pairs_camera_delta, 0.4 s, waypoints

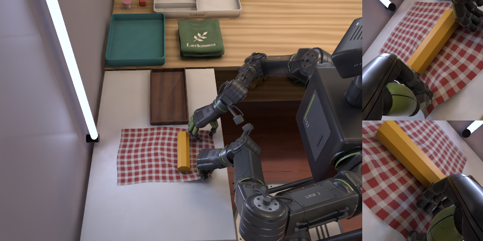R 84 54 1337, 0 63 78, -97 17 -14, 37, tips 15 19 124, 21 71 125, 4 70 125, -13 71 122, -28 72 109. L 93 165 1203, 0 63 78, 92 30 -24, 0, tips 15 -43 125, 21 -49 125, 5 -53 127, -12 -47 121, -28 -49 110. Base. Camera 1085, 0 -63 -78

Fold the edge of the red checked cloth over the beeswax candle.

R: position x=-4 y=+3 z=+4 rotation rx=+0.7 ry=+0.0 rz=+0.1 grip=-8 thumb thumb_x=+1 thumb_y=+0 thumb_z=+0 index index_x=+0 index_y=-9 index_z=+0 middle middle_x=+0 middle_y=-8 middle_z=+0 ring ring_x=+0 ring_y=-8 ring_z=+0 little little_x=+0 little_y=-8 little_z=+0 | L: position x=-1 y=+0 z=+1 rotation rx=-0.1 ry=-0.2 rz=-0.6 thumb thumb_x=+4 thumb_y=-34 thumb_z=-19 index index_x=-2 index_y=+19 index_z=-9 middle middle_x=+0 middle_y=+12 middle_z=-6 ring ring_x=+0 ring_y=+0 ring_z=+0 little little_x=+0 little_y=-1 little_z=+0 | base forward=+0 left=+0 turn_left=+0.0
